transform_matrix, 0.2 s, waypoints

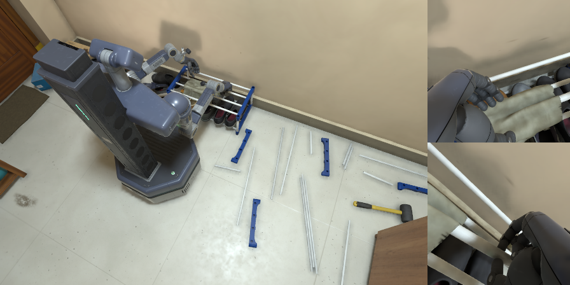R 589 -195 242, 8 -16 -98, 100 1 8, 2, tips 18 34 106, 19 58 107, 6 45 63, -10 43 56, -22 42 51. L 582 28 341, -25 -49 -84, -95 -2 30, 46, tips 15 -16 124, 21 -78 126, 4 -77 125, -12 -78 122, -28 -80 109. Base. Camera -406 -697 1586, 40 26 -88, 46 -89 -5
right matrix: 0.001 0.997 0.081 0.589 0.988 0.012 -0.156 -0.195 -0.157 0.080 -0.984 0.242; gripper: 0.002; thumb: 0.018 0.034 0.106; index: 0.019 0.058 0.107; middle: 0.006 0.045 0.063; ring: -0.010 0.043 0.056; little: -0.022 0.042 0.051
left matrix: 0.162 -0.954 -0.251 0.582 -0.874 -0.020 -0.486 0.028 0.459 0.298 -0.837 0.341; gripper: 0.046; thumb: 0.015 -0.016 0.124; index: 0.021 -0.078 0.126; middle: 0.004 -0.077 0.125; ring: -0.012 -0.078 0.122; little: -0.028 -0.080 0.109
base: 0.000 0.000 0.000

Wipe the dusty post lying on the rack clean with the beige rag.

right matrix: -0.002 0.978 0.210 0.590 0.997 0.017 -0.072 -0.195 -0.074 0.209 -0.975 0.245; gripper: 0.000; thumb: 0.020 0.053 0.096; index: 0.023 0.039 0.094; little: -0.021 0.041 0.051
left matrix: 0.158 -0.954 -0.255 0.582 -0.881 -0.020 -0.474 0.028 0.447 0.299 -0.843 0.341; gripper: 0.045; index: 0.021 -0.077 0.125; middle: 0.004 -0.078 0.125
